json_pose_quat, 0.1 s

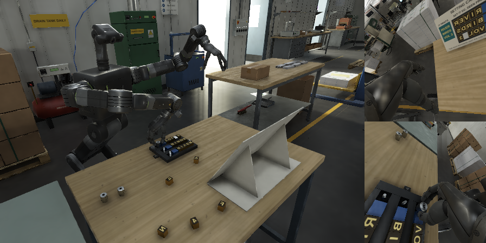R 394 -63 46, 0 0 -100, -58 -82 0, 27, tips 15 25 125, 24 67 126, 6 68 126, -10 40 66, -22 39 60. L 540 339 356, 0 0 -100, -100 1 0, 96, tips 15 12 123, 21 -106 124, 4 -106 125, -13 -107 122, -28 -104 102. Base. Camera 980 -852 612, -44 79 -42, 88 47 -4
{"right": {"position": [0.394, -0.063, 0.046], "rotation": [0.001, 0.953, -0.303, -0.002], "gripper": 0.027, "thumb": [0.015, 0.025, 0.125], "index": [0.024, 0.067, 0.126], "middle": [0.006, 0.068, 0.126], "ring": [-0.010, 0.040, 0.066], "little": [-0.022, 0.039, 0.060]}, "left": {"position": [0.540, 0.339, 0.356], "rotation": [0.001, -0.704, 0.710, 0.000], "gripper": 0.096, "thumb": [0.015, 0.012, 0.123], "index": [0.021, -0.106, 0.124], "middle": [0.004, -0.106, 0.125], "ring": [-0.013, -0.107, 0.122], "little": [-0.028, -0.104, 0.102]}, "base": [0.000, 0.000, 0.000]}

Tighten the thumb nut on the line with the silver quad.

{"right": {"position": [0.393, -0.064, 0.044], "rotation": [0.002, 0.953, -0.303, 0.004], "gripper": 0.018, "thumb": [0.015, 0.030, 0.125], "index": [0.024, 0.061, 0.126], "middle": [0.006, 0.063, 0.126], "little": [-0.021, 0.039, 0.060]}}
